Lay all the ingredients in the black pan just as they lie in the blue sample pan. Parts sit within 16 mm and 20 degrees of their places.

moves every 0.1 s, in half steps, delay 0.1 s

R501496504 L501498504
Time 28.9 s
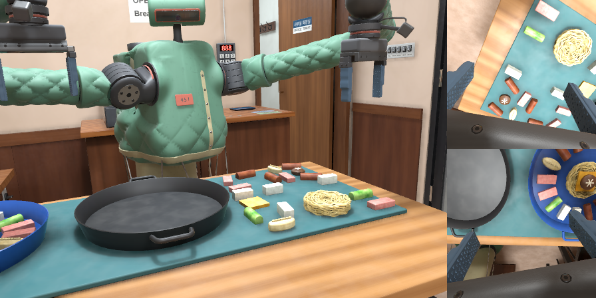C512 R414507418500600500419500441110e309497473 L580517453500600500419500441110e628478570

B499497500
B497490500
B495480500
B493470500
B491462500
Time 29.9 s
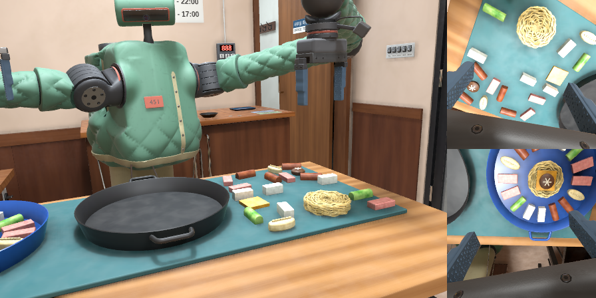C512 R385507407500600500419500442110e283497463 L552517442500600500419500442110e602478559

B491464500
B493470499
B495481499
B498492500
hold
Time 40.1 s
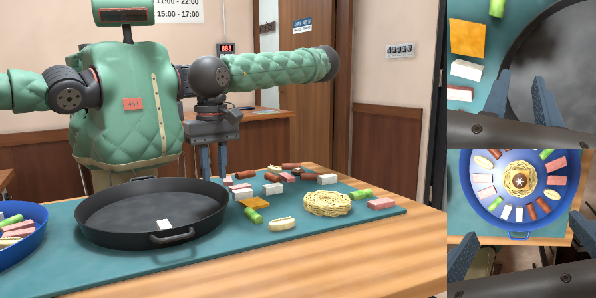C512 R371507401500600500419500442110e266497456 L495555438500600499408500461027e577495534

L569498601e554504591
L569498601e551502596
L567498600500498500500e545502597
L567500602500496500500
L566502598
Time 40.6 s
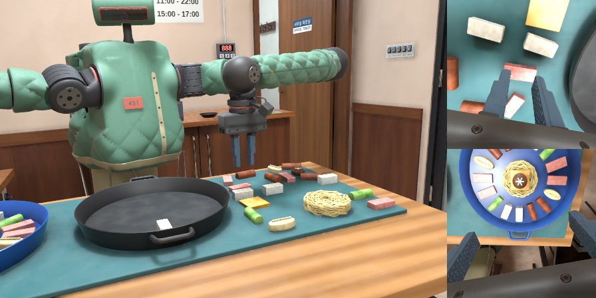C512 R371507401500600500419500442110e266497456 L513556463500600500409500459027e593496562

L566508596502498499500
L556520584502498499500e524514589
L546528568e518516574
L529532544500498500500e510520545
L515532523e502518516
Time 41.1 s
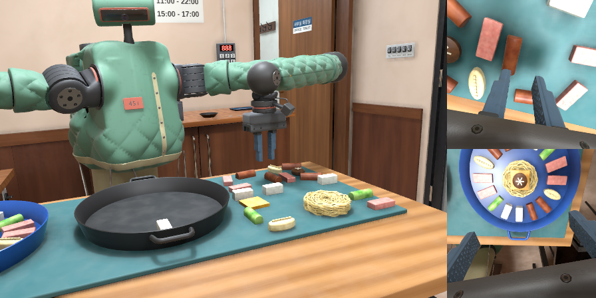C512 R371506401500600500419500442110e266497456 L528559485500600500410500457027e601499588

L505520509
L501506504
hold
hold
hold
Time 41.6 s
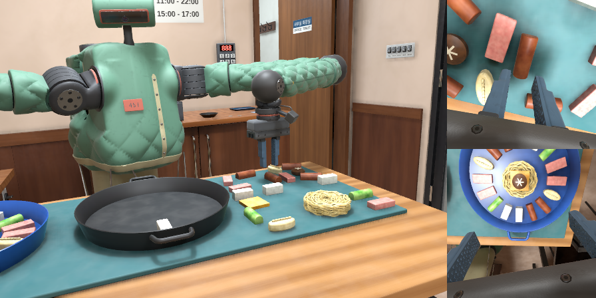C512 R371507401500600500419500442110e267497456 L530564488500600500410500457027e602501592

hold
hold
L501500502
hold
L501498502
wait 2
L501516502
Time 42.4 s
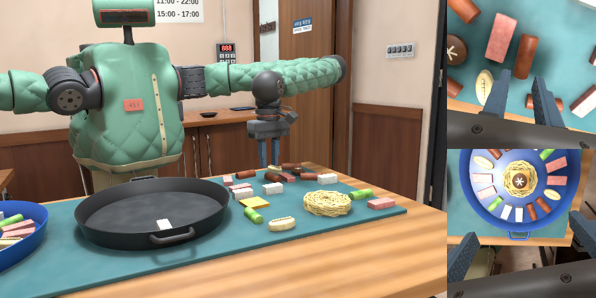C512 R371507401500600500419500442110e267497456 L530564488500600500410500457027e602501592

L500534500500502500497
L500536500
L501526502
L501514504500500500497
L499506504
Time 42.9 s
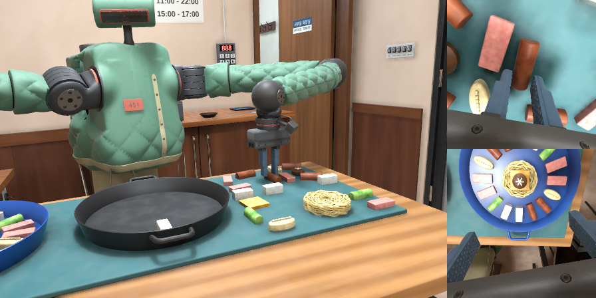C512 R371507401500600500419500442110e267497456 L530571488500600500410500457024e602504591

L501502502500500500497
hold
hold
L501474502
L501448502
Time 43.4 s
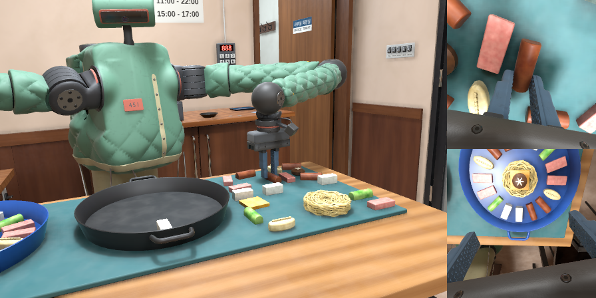C512 R371507401500600500419500442110e267497456 L530572488500600500409500457021e602505591

L496434501e498468492
L487436499500498500500
L466446489500496500500
L445462480500494500500
L423480469500492500500
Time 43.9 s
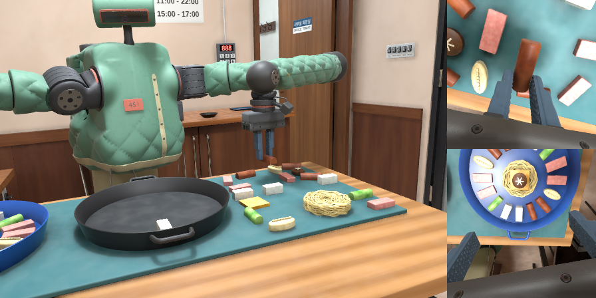C512 R371506402500600500419500442110e267497456 L525557486500600500410500456021e601498588

L407490463500490500500e472492398
L399498463500490500500e467490393
L399498463498490501500e460492393
L399496463498490501500e456498394
L398496462500490500500e451500391
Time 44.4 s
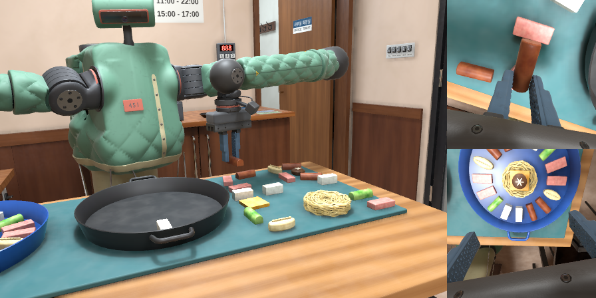C512 R371507401500600500419500442110e267497456 L501556476500600500415500448021e594495565

L401498463501490502500e444500393
L398498462499490502500
L398498462498490501500
L396496462498490501500
L396496462500490500500e425500402
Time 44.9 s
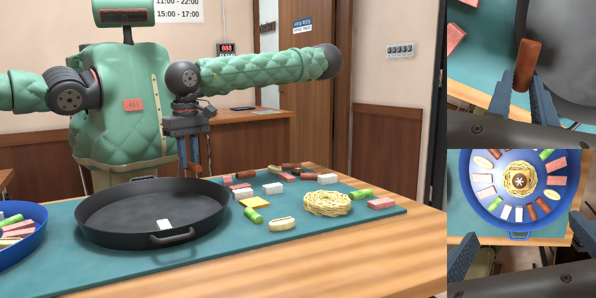C512 R371507401500600500419500442110e267497456 L474556465500600500420501440021e580494538

L396498462500490500500e423498407
L400500461498490501500e420500414
L403502464498490501500
L412510468498492501500
L431516475498492501500
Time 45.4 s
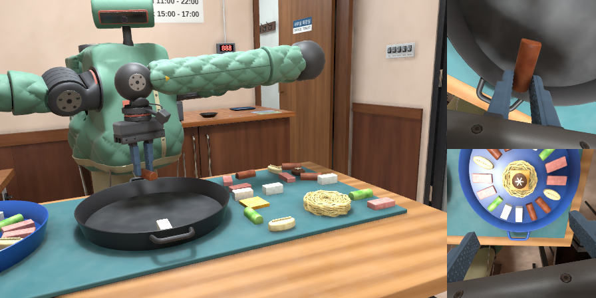C512 R371507401500600500419500442110e267497455 L448557455501600501426501433021e560493516

L456520485
L480518495
hold
L501502502
hold
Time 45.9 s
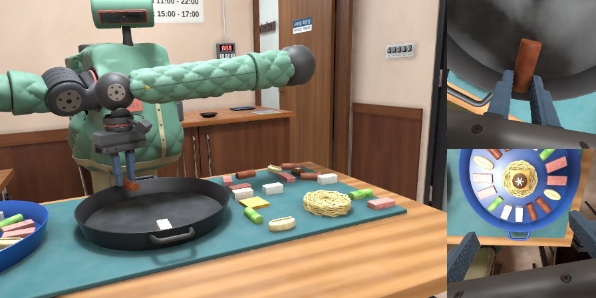C512 R371507401500600500419500442110e267497455 L440561451500600500427500431021e552496508

hold
L501520504
L501542504
L501544504
L501530502e494522493
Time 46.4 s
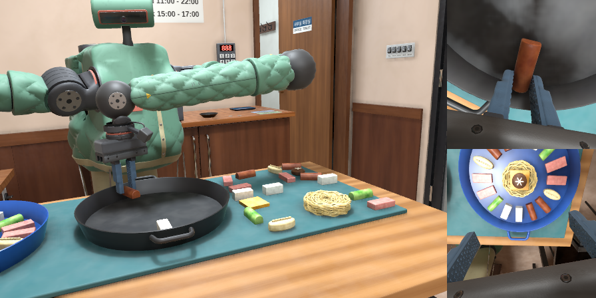C512 R371507401500600500419500442110e267497455 L439567452500600500427500431021e552498508

L501516502e495510495
L501506504500500500506
hold
L501500502
L501500502
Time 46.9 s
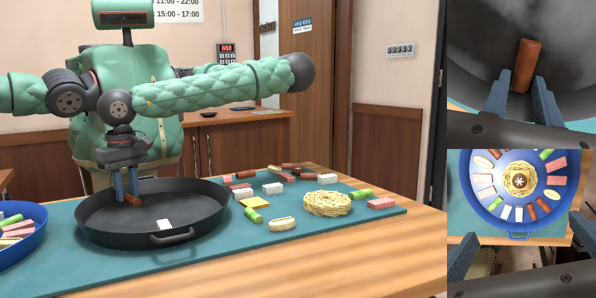C512 R371507401500600500419500442110e267498455 L440571452500600500427500431027e552500508

hold
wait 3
L499496504
hold
hold
hold
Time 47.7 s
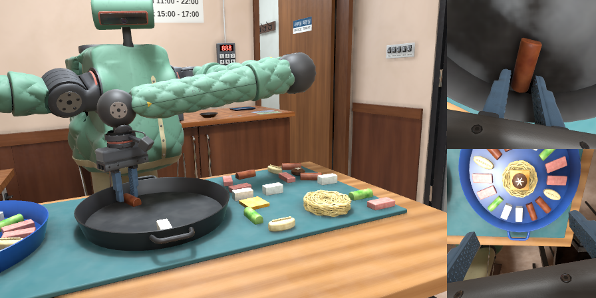C512 R371507401500600500419500442110e267497455 L439571452500600500427500431027e551501507

L501472502
L502448501
L505438505
L512442507500498500507
L532452512500494500500
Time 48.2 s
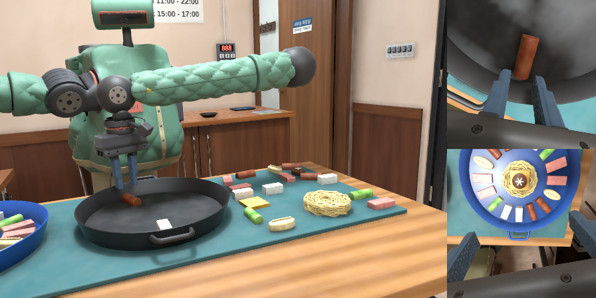C512 R371507401500600500419500442110e267497455 L440562452500600500427500431027e552497508

L557464518500490500500
L582480525500488500500e558492553
L600492531500486500500e567500564
L605496534500484500500e572504574
L604498532500484500500e563506572
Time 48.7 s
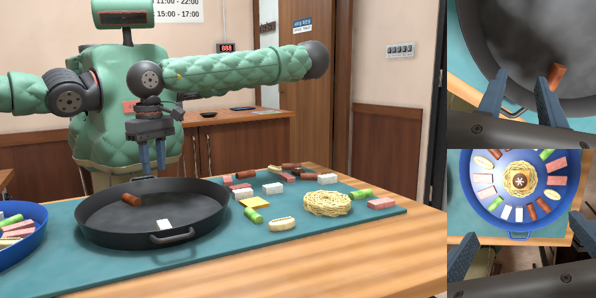C512 R371507401500600500419500442110e267497455 L459556457500600500435500424034e565492521

L606498531500484500500e565506580
L606496531500482500500e559508579
L607496533500482500500e556506582
L604498532502484499500
L606498531502484499500
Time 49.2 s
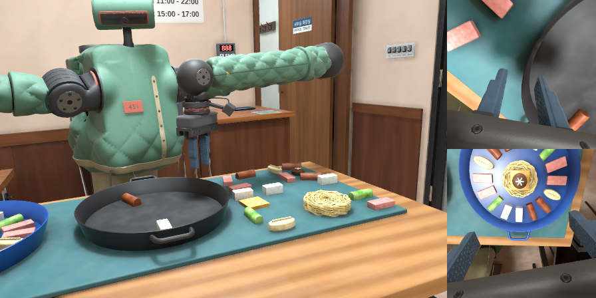C512 R371507401500600500419500442110e267498455 L486556465500600500447499415034e582493543

L607500533500484500500
L608498532500484500500
L606498531499484498500e535506582
L608496531499482498500e531500583
L604496532500484500500e526506578
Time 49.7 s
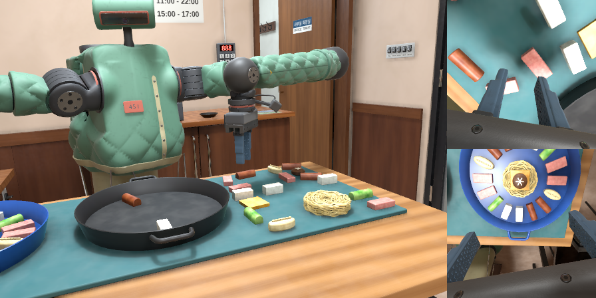C512 R371506401500600500419500442110e267498455 L514556472500600500460500408034e595495567

L606498531500484500500e524512579
L606498531500484500500e518510572
L604502532500484500500e515508569
L604508532499484498500
L588520528499486498500
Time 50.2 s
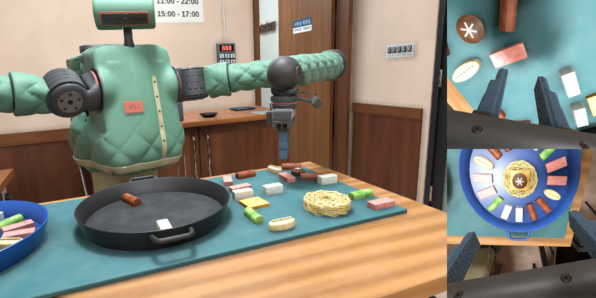C512 R371507401500600500419500442110e267498455 L542556480499600500474500403034e601496590

L573530524502488499500
L545534514502492499500
L521530509
L505518503
hold
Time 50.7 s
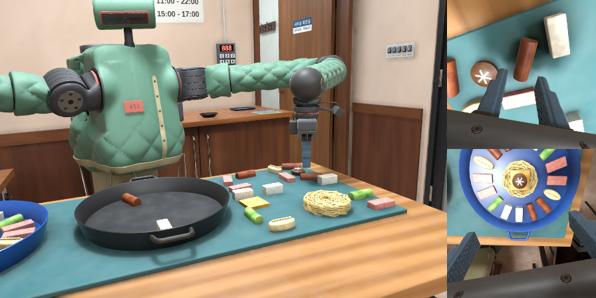C512 R371507401500600500419500442110e267498456 L555564484500600501482501402034e603501600

hold
hold
L501518502498500501497
L500536500498500501496e498512486
L501538502
L501524502500500500497
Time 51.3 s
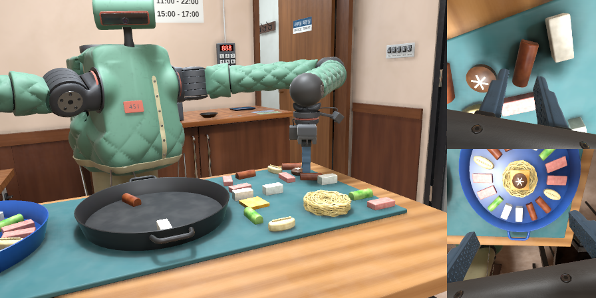C512 R371507401500600500419500442110e267498455 L555569483500600500481500402030e603503600

L499514502
L499506502500500500497
hold
L501500502500500500497
hold
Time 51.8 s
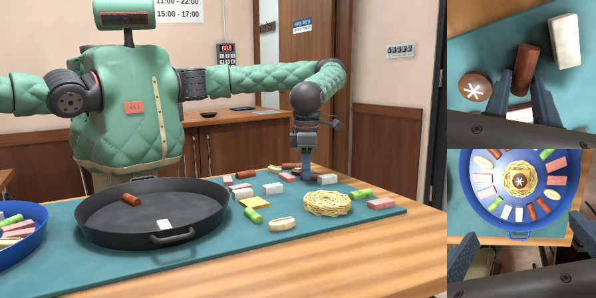C512 R371507401500600500419500442110e267499455 L555572483500600500481500402024e603504600

L501498504500500500497
hold
hold
L501472502
L501446502
L496432499
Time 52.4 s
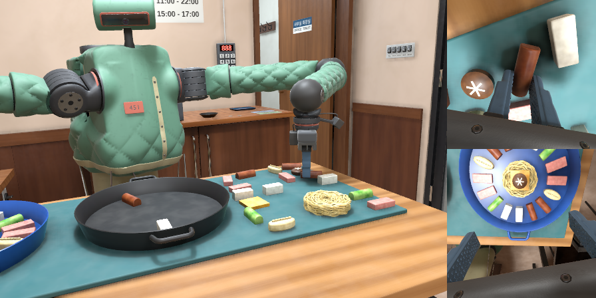C512 R371507401500600500419500442110e267498455 L555569483500600500481500402021e603503600

L487436497
L464448491500502500500e495476466
L441460481500504500500e491476446
L416478473500506500500e489486428
L398494468500506500500e484496413
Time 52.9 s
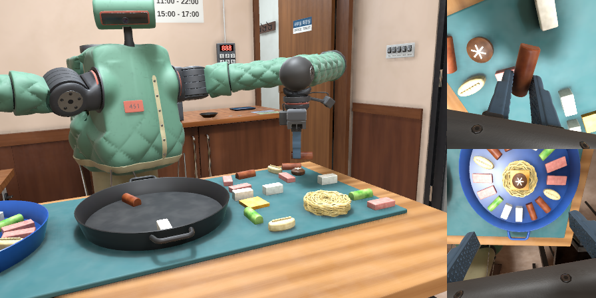C512 R371507401500600500419500442110e267498456 L546556480500600500480500402021e602497595

L390498464500506500500e480494404
L390498464500506500500
L387498465500506500500
L387496465498506501500
L389496464498506501500e459498395
